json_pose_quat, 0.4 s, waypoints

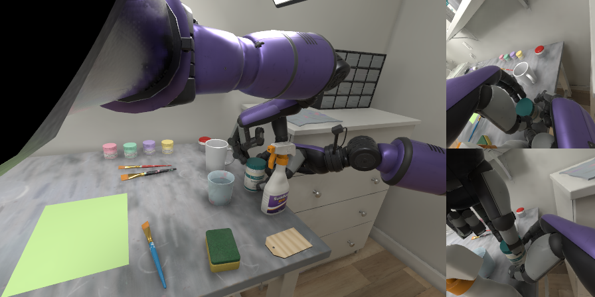R 807 -101 42, 9 82 -56, 99 -11 0, 45, tips 26 33 217, 26 132 219, 11 76 129, -17 70 115, -37 68 104. L 808 -93 117, -1 0 -100, -71 -71 1, 60, tips 26 -36 218, 41 -123 219, 11 -123 219, -18 -74 98, -39 -74 89. Camera 235 287 435, 84 -37 -39, -38 -92 6
{"right": {"position": [0.807, -0.101, 0.042], "rotation": [0.313, -0.658, -0.590, -0.348], "gripper": 0.045, "thumb": [0.026, 0.033, 0.217], "index": [0.026, 0.132, 0.219], "middle": [0.011, 0.076, 0.129], "ring": [-0.017, 0.070, 0.115], "little": [-0.037, 0.068, 0.104]}, "left": {"position": [0.808, -0.093, 0.117], "rotation": [0.003, 0.923, -0.384, -0.002], "gripper": 0.060, "thumb": [0.026, -0.036, 0.218], "index": [0.041, -0.123, 0.219], "middle": [0.011, -0.123, 0.219], "ring": [-0.018, -0.074, 0.098], "little": [-0.039, -0.074, 0.089]}}

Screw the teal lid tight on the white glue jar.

{"right": {"position": [0.807, -0.102, 0.043], "rotation": [0.311, -0.659, -0.590, -0.349], "thumb": [0.026, 0.031, 0.217], "middle": [0.011, 0.076, 0.130], "ring": [-0.017, 0.070, 0.116], "little": [-0.037, 0.068, 0.105]}, "left": {"position": [0.808, -0.092, 0.107], "rotation": [-0.001, 0.923, -0.384, 0.001], "gripper": 0.046, "thumb": [0.027, -0.049, 0.216], "index": [0.040, -0.116, 0.218], "middle": [0.011, -0.116, 0.218], "little": [-0.038, -0.074, 0.089]}}
